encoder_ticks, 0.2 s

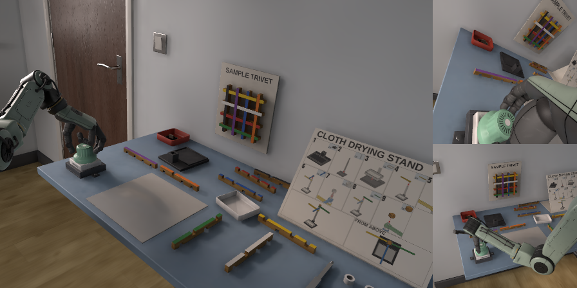R joints -45 13 93 -37 -98 71, 525 275 884, 0 0 -100, 82 -57 0, 59, tips 19 17 148, 30 95 150, 8 95 149, -13 49 76. Torso joints 723. Base. Camera -64 -728 1421, 74 54 -40, 62 -78 9
1540,2201,3111,1632,938,2861,59,19,17,148,30,95,150,8,95,149,-13,49,76,723,0,0,2048

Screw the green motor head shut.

1564,2153,3176,1685,1035,2690,58,19,17,148,30,95,150,9,95,149,-13,48,79,723,0,0,2048
